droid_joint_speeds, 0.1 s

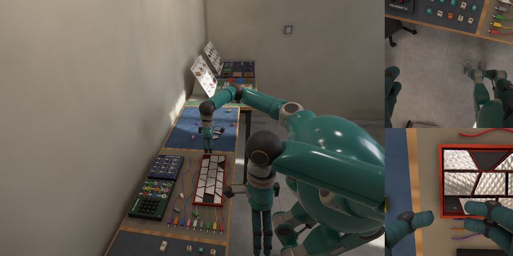R joints 109 75 -65 110 99 -94 -26, 492 -210 63, 0 2 -100, 6 100 2, 36, tips 0 -27 130, 12 26 131, -12 26 130. L joints 51 135 0 104 -44 99 -66, 368 378 266, 0 0 -100, 0 -100 0, 126, tips 0 75 145, 12 -74 147, -12 -74 147. Torso joints 350. Base. Camera 468 758 786, 9 -85 -52, -100 -5 -8

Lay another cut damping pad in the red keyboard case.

[-0.02, 0.65, -0.09, 0.24, 0.06, 0.14, 1.20, 0.71, 0.000, 0.000, 0.000, 0.000, 0.000, 0.000, 0.000, 0.000, 0.000, 0.04, 0.03, 0.02, -0.05, 0.03, 0.05, -0.02, 0.00, 0.000, 0.000, 0.000, 0.000, 0.000, 0.000, 0.000, 0.000, 0.000, -0.023, 0.000, 0.000, 0.00]
